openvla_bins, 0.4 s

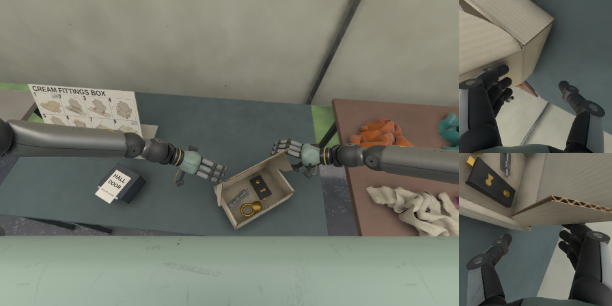R 197 19 783, -81 5 59, -46 -68 -57, 81, tips 0 -50 145, 23 49 147, 0 49 147, -23 49 147. L -55 60 774, 77 29 57, -50 -28 82, 80, tips 0 50 145, 23 -52 146, 0 -49 147, -23 -49 147. Base. Head 0 60. Camera 1613, 0 -50 -87

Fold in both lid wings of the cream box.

128 129 128 128 128 128 174 128 128 128 128 129 128 128 128 128 128 128 128 128 129 128 128 129 127 175 128 128 128 128 127 129 128 128 128 128 128 128 128 128 128 128 128
